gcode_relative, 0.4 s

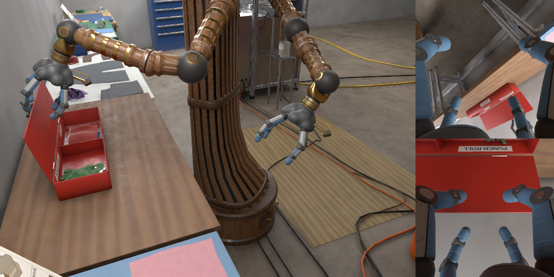R -352 -897 1162, -36 -40 -84, 12 -92 38, 94, tips 0 -57 179, 57 0 179, 0 57 179, -57 0 179. L 406 -547 990, -44 -40 -81, 70 -72 -2, 160, tips 0 89 179, 90 0 179, 0 -90 179, -90 0 179. Base. Camera 643 -1505 1599, -41 76 -51, 89 46 -3

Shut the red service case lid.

T1 G91 G1 X-34.9 Y-15.8 Z0.0 A0.0 B0.0 C0.0 S94.0
T2 G91 G1 X0.0 Y0.0 Z0.0 A0.0 B0.0 C0.0 S159.5
